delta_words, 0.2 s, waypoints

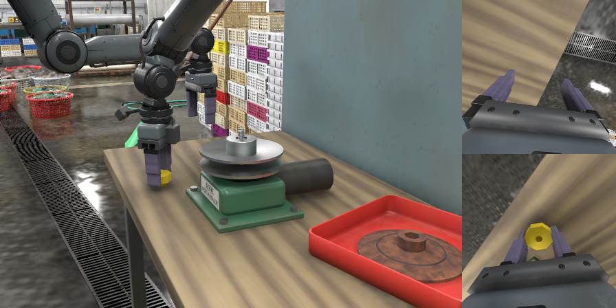R -157 354 975, 0 100 0, 25 0 97, 47. L -86 299 1321, 0 100 0, -52 0 85, 94. Camera 380, 0 30 95, 100 0 0

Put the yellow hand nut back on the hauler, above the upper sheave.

R right 1 up 35 close 10 L right 0
